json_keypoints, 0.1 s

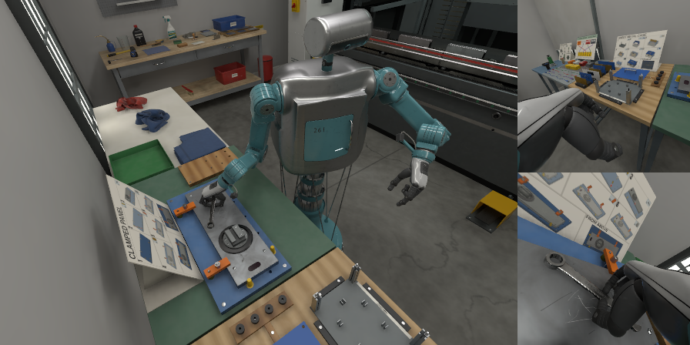R 184 -509 16, -1 -6 -100, -26 -96 6, 5, tips 17 34 104, 18 63 109, 6 45 63. L 441 114 172, -10 -49 -87, -98 19 1, 37, tips 15 -11 124, 15 -82 126, 6 -44 74. Base. Camera 962 -417 828, -75 11 -65, 20 98 -7
{"right": {"points": [186.1, -501.5, 136.0, 187.6, -496.6, 15.4, 181.1, -520.8, 17.0], "thumb": [16.7, 33.8, 104.1], "index": [18.1, 63.1, 108.6], "middle": [6.3, 44.9, 62.5]}, "left": {"points": [452.6, 172.3, 276.3, 412.8, 119.0, 172.5, 468.9, 108.4, 172.1], "thumb": [15.1, -10.8, 124.4], "index": [15.2, -82.2, 125.5], "middle": [6.1, -43.6, 74.2]}, "base": [0.0, 0.0, 0.000]}

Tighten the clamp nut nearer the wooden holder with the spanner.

{"right": {"points": [186.1, -501.2, 133.4, 187.5, -494.1, 12.8, 180.3, -521.3, 14.4], "thumb": [16.7, 31.3, 104.1], "index": [18.1, 65.0, 108.6], "middle": [6.3, 45.0, 63.3]}, "left": {"points": [452.7, 172.2, 276.5, 412.8, 118.9, 172.7, 469.1, 108.3, 172.3], "thumb": [14.7, -11.0, 124.4], "index": [16.0, -81.4, 125.6], "middle": [6.1, -43.7, 74.7]}}
